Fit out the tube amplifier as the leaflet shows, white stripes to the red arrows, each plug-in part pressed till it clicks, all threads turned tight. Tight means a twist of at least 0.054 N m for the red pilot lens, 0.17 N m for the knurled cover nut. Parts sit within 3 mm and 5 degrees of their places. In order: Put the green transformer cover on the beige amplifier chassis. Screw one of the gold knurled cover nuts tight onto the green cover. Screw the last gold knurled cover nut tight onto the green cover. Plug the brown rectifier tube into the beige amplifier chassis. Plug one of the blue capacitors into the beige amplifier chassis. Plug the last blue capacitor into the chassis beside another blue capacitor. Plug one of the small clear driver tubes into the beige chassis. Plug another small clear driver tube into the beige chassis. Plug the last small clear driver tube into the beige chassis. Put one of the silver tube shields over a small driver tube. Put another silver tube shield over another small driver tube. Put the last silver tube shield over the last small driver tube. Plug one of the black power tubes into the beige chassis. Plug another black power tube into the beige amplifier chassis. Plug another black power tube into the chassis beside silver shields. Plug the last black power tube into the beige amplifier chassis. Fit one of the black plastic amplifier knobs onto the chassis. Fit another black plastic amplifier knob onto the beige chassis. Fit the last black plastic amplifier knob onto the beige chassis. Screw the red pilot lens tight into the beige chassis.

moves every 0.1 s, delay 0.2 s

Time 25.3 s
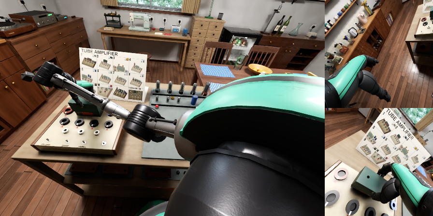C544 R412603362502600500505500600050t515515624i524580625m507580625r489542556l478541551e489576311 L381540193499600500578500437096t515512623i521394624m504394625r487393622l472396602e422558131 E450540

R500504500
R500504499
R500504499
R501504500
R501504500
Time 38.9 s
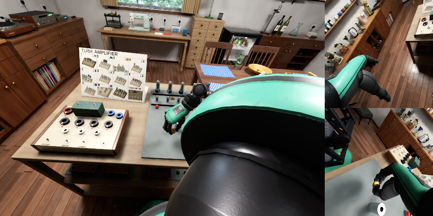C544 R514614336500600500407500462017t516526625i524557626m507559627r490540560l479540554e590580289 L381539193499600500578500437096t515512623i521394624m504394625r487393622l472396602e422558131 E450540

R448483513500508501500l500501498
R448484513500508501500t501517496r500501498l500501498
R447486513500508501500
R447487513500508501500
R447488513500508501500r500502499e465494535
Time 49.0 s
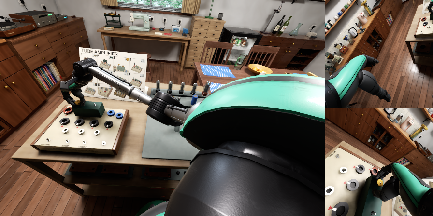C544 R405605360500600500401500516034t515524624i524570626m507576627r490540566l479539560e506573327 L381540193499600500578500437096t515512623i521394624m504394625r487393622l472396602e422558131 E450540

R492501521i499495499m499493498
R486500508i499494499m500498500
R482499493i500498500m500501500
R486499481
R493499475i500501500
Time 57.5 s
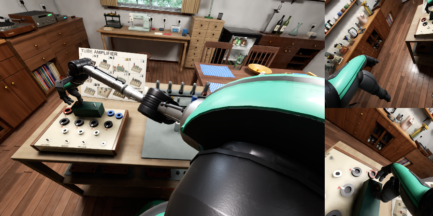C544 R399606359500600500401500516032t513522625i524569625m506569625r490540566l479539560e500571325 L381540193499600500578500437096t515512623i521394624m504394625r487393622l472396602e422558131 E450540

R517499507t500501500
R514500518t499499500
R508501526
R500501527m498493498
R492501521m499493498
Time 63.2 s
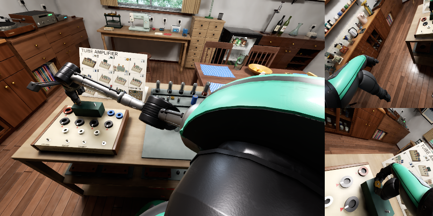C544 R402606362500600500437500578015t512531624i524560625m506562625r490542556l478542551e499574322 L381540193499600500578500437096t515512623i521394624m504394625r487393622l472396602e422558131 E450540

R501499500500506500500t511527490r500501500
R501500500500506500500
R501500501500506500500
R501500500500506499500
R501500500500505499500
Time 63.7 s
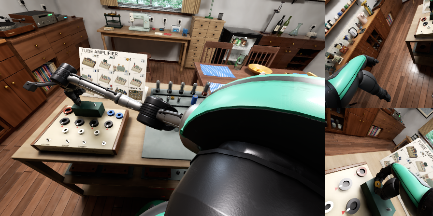C544 R402606362499600500445500584015t512531624i524560625m506562625r490543556l478542551e497574321 L381540193499600500578500437096t515512623i521394624m504394625r487393622l472396602e422558131 E450540

R501500501500505500500
R501500501500506500500t512527489i497486494
R501499500500499500500
hold
R500500500
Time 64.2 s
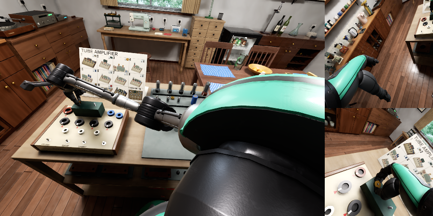C544 R402606362500600500452500588015t512531624i524560625m506562625r490543556l478542551e496574320 L381540193499600500578500437096t515512623i521394624m504394625r487393622l472396602e422558131 E450540

hold
Rt513527489
Rt511522492i498489496m499489495
Rt504508498i499496499m500495498
Rt500499500i500501500m501500500
Rt500499500m501501500
Rt500499500i500502500m500502500
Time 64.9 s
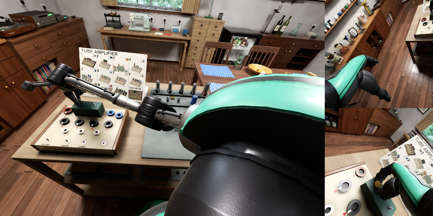C544 R402606362500600500449500586017t511529624i524561625m506562625r490543556l478542551e496574320 L381540193499600500578500437096t515512623i521394624m504394625r487393622l472396602e422558131 E450540

Rt501498500i500502500m499502500
Rt501496500i500506500m500505500r500500501l500500501
Rt503493500i499508500m500507500r500498503l500499501
Rt502496500r500497504l501498505
Rt502498500r500497504l500499503
Ri500501500r500499506l500499502
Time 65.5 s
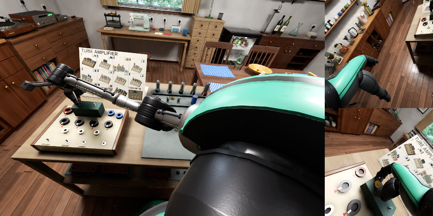C544 R402606362500600500450500586031t513523624i524569625m506569625r490542558l478541552e496574320 L381540193499600500578500437096t515512623i521394624m504394625r487393622l472396602e422558131 E450540

Rl500500502
R500499500
R501492500r500500502
R502485501500499500500l500500502
R511480504501497499500r500500501
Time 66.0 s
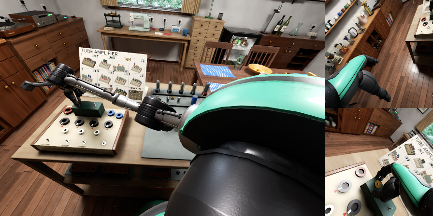C544 R402605362500600500450500586033t514522624i524571625m506571625r490540565l478540557e496573320 L381539193499600500578500437096t515512623i521394624m504394625r487393622l472396602e422558131 E450540

R522478509503494499500
R533480514503491498500l501500501
R542484517503490497500
R547487519504489498500
R548490520504488498500l500499501
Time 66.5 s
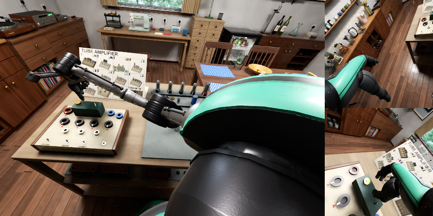C544 R413595367502600504441498581033t514523624i524571625m506571625r490540566l479540559e508575327 L381540193499600500578500437096t515512623i521394624m504394625r487393622l472396602e422558131 E450540

R549491520503489497500
R549492520503489497500e548495512
R549494520504489497500
R550495520504489497500
R549496520503489498500
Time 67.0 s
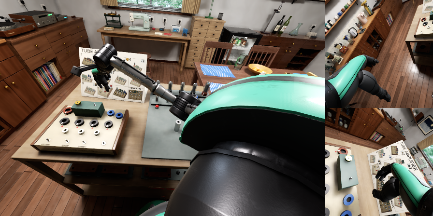C544 R439590378504599512425495566033t514523624i524571625m506571625r490540566l479539560e534574334 L381540193499600500578500437096t515512623i521394624m504394625r487393622l472396602e422558131 E450540

R549496520503489498500
R549497520503489497500
R549498520504489497500
R549499520504489497500
R549499520504489497500
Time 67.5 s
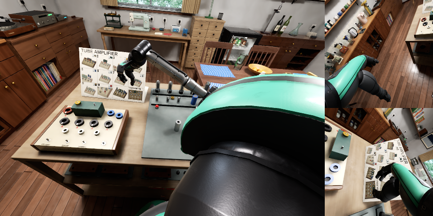C544 R466589390505598520413495548033t514523624i524571625m506571625r490540566l479539560e560566333 L381539193499600500578500437096t515512623i521394624m504394625r487393622l472396602e422558131 E450540

R549500520504489498500e531486489
R549501520503489497500e523497487
R550503520503489497500e516504487
R550505520504489497500
R550507520504489497500
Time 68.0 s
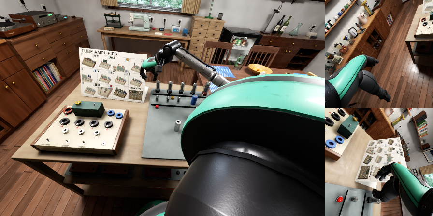C544 R492589401504596528404496528033t514523624i524571625m506571625r490540566l479539560e575561327 L381539193499600500578500437096t515512623i521394624m504394625r487393622l472396602e422558131 E450540

R549509520503490496500
R546511519503490496500
R541514517503491497500
R531517512502493498500
R521519508502495498500
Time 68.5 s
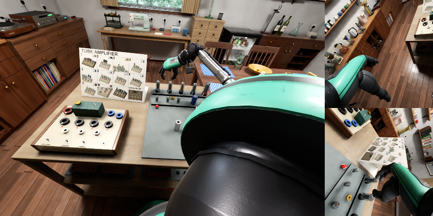C544 R518593412501594535400498508033t514523624i524571625m506571625r490540566l479539560e578565323 L381540193499600500578500437096t515512623i521394624m504394625r487393622l472396602e422558131 E450540

R511521504
R503525501
R500532500
R500538500
R500539500
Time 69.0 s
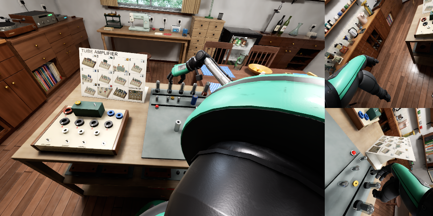C544 R526607415500593537400500501033t514523624i524571625m506571625r490540566l479539560e576569322 L381540193499600500578500437096t515512623i521394624m504394625r487393622l472396602e422558131 E450540

R500535500
R501528500
R501520500
R500511499
hold
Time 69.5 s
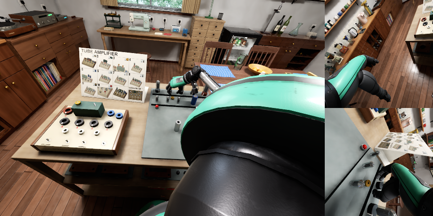C544 R526624415500593537400500501033t514523624i524571625m506571625r490540566l479539560e573575320 L381540193499600500578500437096t515512623i521394624m504394625r487393622l472396602e422558131 E450540

hold
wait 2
R499500500
R498501499
R498503498
R499504498
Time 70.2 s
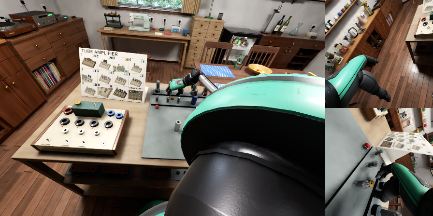C544 R525626415500593538400500502033t514523624i524571625m506571625r490540566l479539560e573575320 L381540193499600500578500437096t515512623i521394624m504394625r487393622l472396602e422558131 E450540

R500504499
R500504500
R500504500
R500504500
R500504500
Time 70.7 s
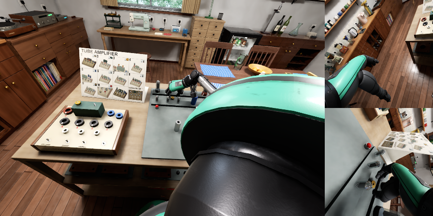C544 R525628414500593538400500501033t514523624i524571625m506571625r490540566l479539560e572576320 L381540193499600500578500437096t515512623i521394624m504394625r487393622l472396602e422558131 E450540

R500504500
R500504500
R500504500
R500504500
R500504500
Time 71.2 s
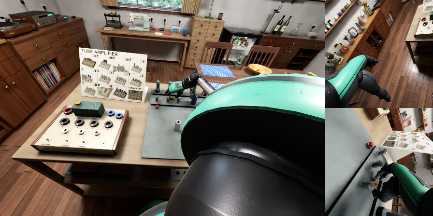C544 R525630414500593537400500501033t514523624i524571625m506571625r490540566l479539560e571577320 L381540193499600500578500437096t515512623i521394624m504394625r487393622l472396602e422558131 E450540

R500503500
hold
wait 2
Rt501504501i500495500m500495500
hold
Rt501504500i500495500m500495500
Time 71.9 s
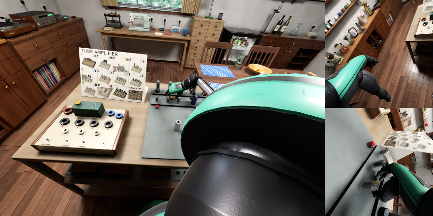C544 R525632414500593538400500501033t514523624i524571625m506571625r490540566l479539560e571577320 L381540193499600500578500437096t515512623i521394624m504394625r487393622l472396602e422558131 E450540

R501500500t500506500i500495500m500495500
Ri500495500m500495500
R500500500t500504500i500495500m500495500
Rt500500499i500494500m500500499
Rt500505498i500498499m500497498
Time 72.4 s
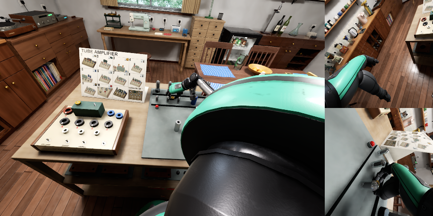C544 R525632414500593538400500501019t515529625i524562626m506564626r490540566l479539560e571577320 L381540193499600500578500437096t515512623i521394624m504394625r487393622l472396602e422558131 E450540

Rt501512497i499497498m500495498r500501498l500501498
Rt501513497r500500497l501500497
Rt501511498i499496499l501500497
Rt501509498m500495498r500500497l501500497
Rr500500497
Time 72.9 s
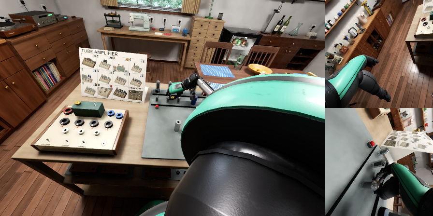C544 R525632414500593538400500501016t515531624i524562625m506563625r490540564l479539558e571577320 L381540193499600500578500437096t515512623i521394624m504394625r487393622l472396602e422558131 E450540

Rr500500497l500500498
Rt501510497i499495498r500500497l500500498
Rt501511497i499494498l500500498
Rt501513496m500495498r500501497l500501498
Ri499493498m500494498l500501498
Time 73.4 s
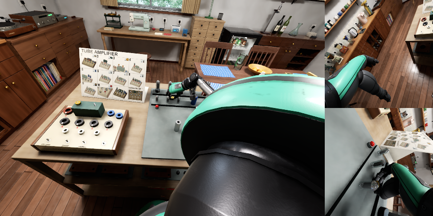C544 R525631414500593538400500501015t515532624i524561625m506562625r491540560l479539554e571577320 L381540193499600500578500437096t515512623i521394624m504394625r487393622l472396602e422558131 E450540

R500499500t502513496
R500493500r499501499l500501499e505495501
R500485500
R500476500t502507498i499495498m499496498r499501499l500501499
R500469500r500501499
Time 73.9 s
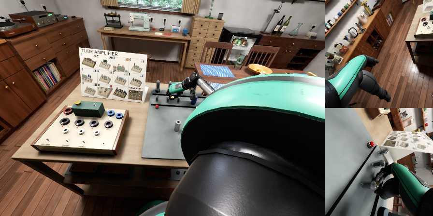C544 R525630414500593537400500502014t515533624i524561625m507562625r490541557l479541552e573575320 L381539193499600500578500437096t515512623i521394624m504394625r487393622l472396602e422558131 E450540

R499461500r500502499
R499458500
R499458500
R500463500
R500470500
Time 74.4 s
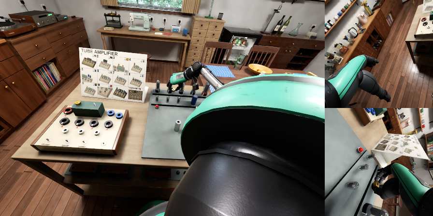C544 R525608414501593538400500502015t515532624i524561625m506562625r490543556l478542551e577569321 L381539193499600500578500437096t515512623i521394624m504394625r487393622l472396602e422558131 E450540

R495478498
R486485493500499500500
R477490488
R468493483500499500500e501498501
R460493480
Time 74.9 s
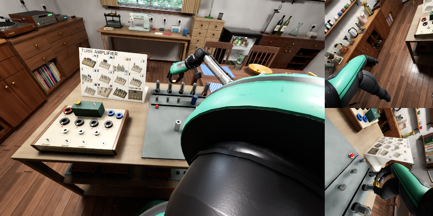C544 R521598412500593538400500501015t515532624i524561625m506562625r490543556l478542551e578567322 L381539193499600500578500437096t515512623i521394624m504394625r487393622l472396602e422558131 E450540

R456492478499498501500
R454492477t501508498
R453493476500498501500t501510497i499494498
R453494476t502511497i499493498m500495498
R453494476500498500500t502512497m500494498
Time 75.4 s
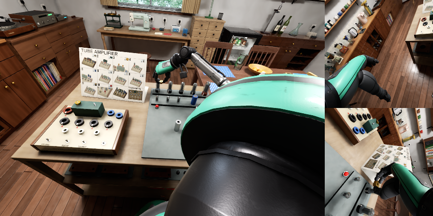C544 R499594401500593537400500499015t515532624i524561625m506562625r490543556l478542551e576564325 L381539193499600500578500437096t515512623i521394624m504394625r487393622l472396602e422558131 E450540

R453495476
R453496476500498501500t502512497i498492498
R453496476
R453496476500498501500
R452497476
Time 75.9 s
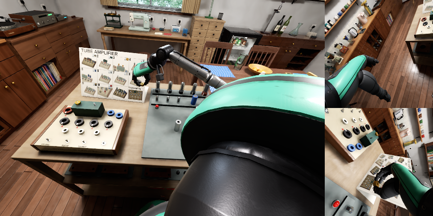C544 R473592387499593537400501496014t515533624i524561625m506562625r490543556l478542551e567562332 L381539193499600500578500437096t515512623i521394624m504394625r487393622l472396602e422558131 E450540

R452498476500498501500t502510497i499493498m500495498
R453499476t502509498i499494498
R453500476500499501500t501508498m500496498
R454502476500498501500t501509498
R455504477t502511497m500495498
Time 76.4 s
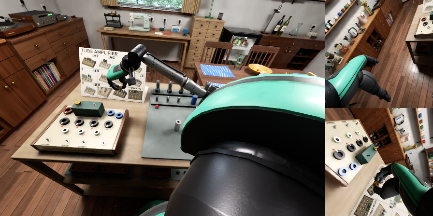C544 R447590374498593537400501494014t515532624i524561625m506562625r490543556l478542551e546571335 L381539193499600500578500437096t515512623i521394624m504394625r487393622l472396602e422558131 E450540

R458507478500499500500t502513496i499493498
R464510481500499500500m500494498
R474512487500499501500i499492497
R485513492
R493511496t502510497i498493497m500495497
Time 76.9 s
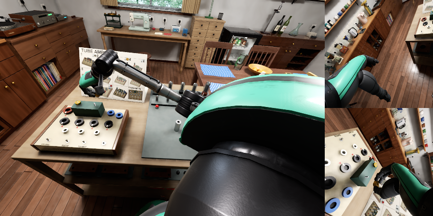C544 R424595362497593537400500491014t515533624i524561625m506562626r490543556l478542551e528575332 L381539193499600500578500437096t515512623i521394624m504394625r487393622l472396602e422558131 E450540

R498506499t502508498i498495498m500496498
hold
hold
hold
R502500498504500503500
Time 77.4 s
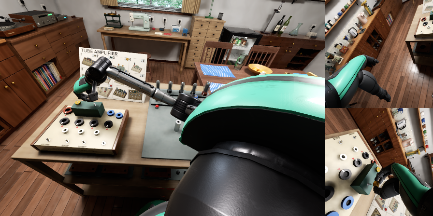C544 R422598361496593537400500491014t515532624i523561625m506562625r490543556l478542551e526576331 L381539193499600500578500437096t515512623i521394624m504394625r487393622l472396602e422558131 E450540

R503501497509500507500
R504501496510500508500
R503501496509499508500
R502501498506499505500
R500500499
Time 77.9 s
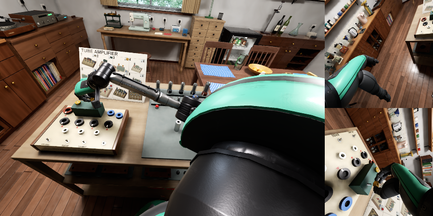C544 R423598360488587548401491490015t515532624i523561625m506562625r490543556l478542551e534579330 L381539193499600500578500437096t515512623i521394624m504394625r487393622l472396602e422558131 E450540

hold
hold
R501500500
R501502500501500501500
R500504500502500501500
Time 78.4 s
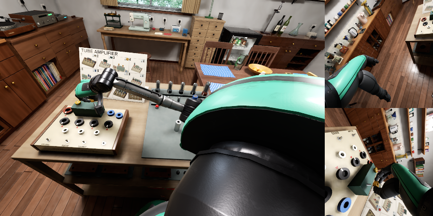C544 R423598360485585551401489489015t515532624i523561625m506562625r490543556l478542551e535580330 L381539193499600500578500437096t515512623i521394624m504394625r487393622l472396602e422558131 E450540

R499505500
R499506500
R500506500
R501505500
R501505500
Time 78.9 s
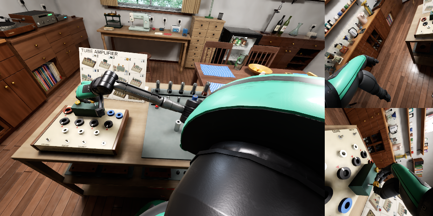C544 R423601360484584552401488489015t515532624i523561625m506562625r490543556l478542551e536581329 L381539193499600500578500437096t515512623i521394624m504394625r487393622l472396602e422558131 E450540

R500505500
R500505499
R500505499
R500504500
hold
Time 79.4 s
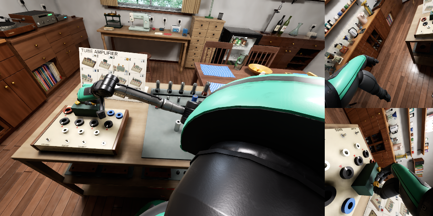C544 R423604360484584552401488489015t515532624i523561625m506562625r490543556l478542551e536582328 L381539193499600500578500437096t515512623i521394624m504394625r487393622l472396602e422558131 E450540

hold
Rt500505499i500497499m500498499
Rt500501500i500499500m500499500
Rt500499500i500501500m500501500
Rt500498500i500502500m500502500
R500501500i500502500m500503500
Rt501497500i500503500m500504500
Rt501493500i500508500m500510500r500499502l500499501
Rt500493500m500510500r500498506l501498505
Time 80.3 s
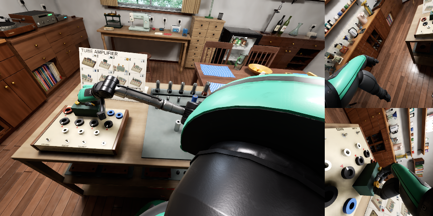C544 R423605360484584552401488489019t514529625i523563625m506563625r490543556l478542551e536582328 L381539193499600500578500437096t515512623i521394624m504394625r487393622l472396602e422558131 E450540

Rt500495500i500506500m500506500r500499504l500499504
Rm500501500r500497504l500499503
Rr500498504l500500502
hold
Rl501500502
